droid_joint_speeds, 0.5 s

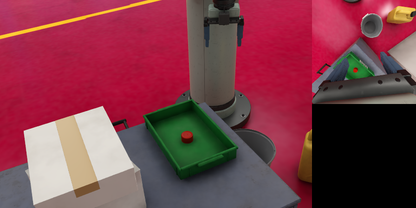R joints -4 93 78 58 0 -93 4, 684 41 814, 0 0 -100, 0 100 0, 94. Camera 1712 13 1307, -79 -17 -58, -14 98 -10

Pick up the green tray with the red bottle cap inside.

[0.19, -0.06, 0.020, 0.020, 0.10, 0.32, -0.42, 0.18]
